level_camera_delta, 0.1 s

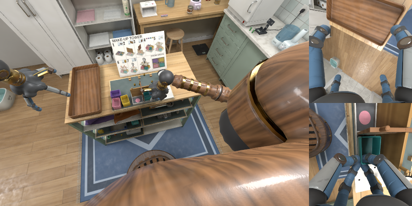R -7 804 495, -24 96 17, 52 -2 85, 6, tips 0 -13 178, 14 0 179, 0 12 178, -10 0 178. L -589 568 400, -19 91 36, 96 26 -15, 195, tips 0 110 179, 110 0 179, 0 -110 179, -110 0 179. Camera 1730, -1 88 48, 100 1 0

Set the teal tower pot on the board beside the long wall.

R500503500498500501494t499507497i490500495m501491495r509500495 L500500500
